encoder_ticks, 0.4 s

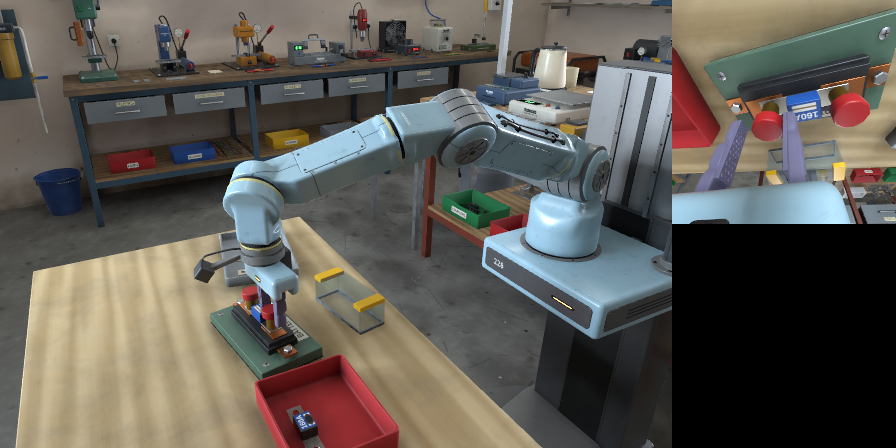R joints -15 64 -35 52 9 86 134, 745 27 928, 0 1 -100, 14 -99 -1, 40. Torso joints 527. Base. Camera 945 729 1399, -38 -82 -42, -90 43 -2
1872,2775,1644,2641,2146,3025,3568,40,527,0,0,2048

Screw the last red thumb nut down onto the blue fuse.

1892,2779,1680,2615,2110,3032,3438,40,527,0,0,2048
